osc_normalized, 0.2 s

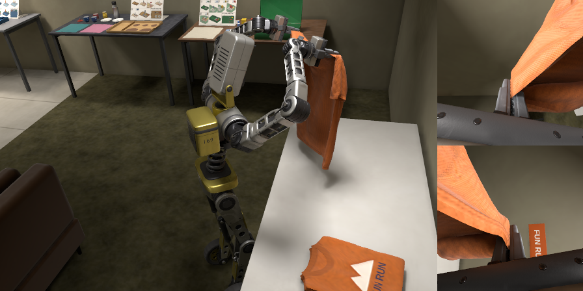R 498 -156 1493, 95 0 -32, 32 0 95, 3. L 496 184 1493, 95 0 -32, -32 0 -95, 3. Base. Camera -378 -1474 2133, 21 80 -57, 95 -31 -9

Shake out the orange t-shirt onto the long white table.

[0.000, 0.000, 0.000, 0.000, 0.000, 0.000, 1.00, 0.000, 0.000, 0.000, 0.000, 0.000, 0.000, 1.00, -0.145, 0.000, 0.000]
